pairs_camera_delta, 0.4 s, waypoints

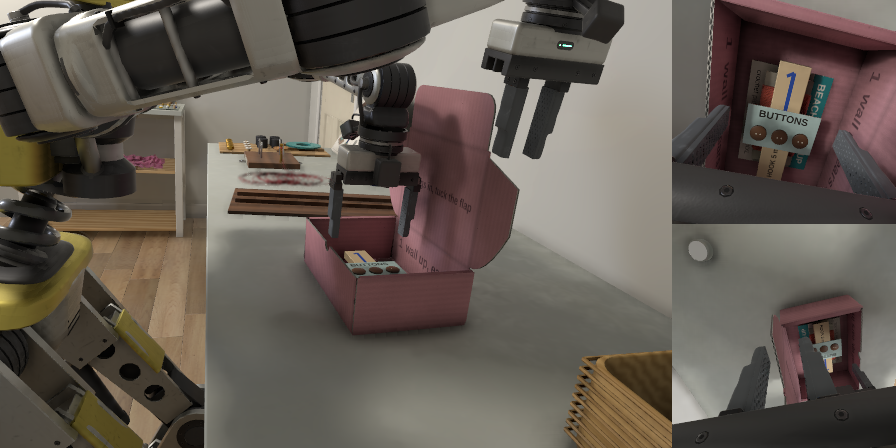R 197 -85 546, -13 90 42, -95 1 -32, 30. L 51 6 758, -10 94 34, 95 -1 30, 101. Base. Camera 1098, 8 -95 -30

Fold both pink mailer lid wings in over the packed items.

R: position x=+6 y=-4 z=+23 rotation rx=+0.0 ry=+0.1 rz=+0.0 | L: position x=-18 y=-149 z=+61 rotation rx=-7.1 ry=+0.4 rz=-2.7 grip=-71 | base forward=+0 left=+0 turn_left=+0.0
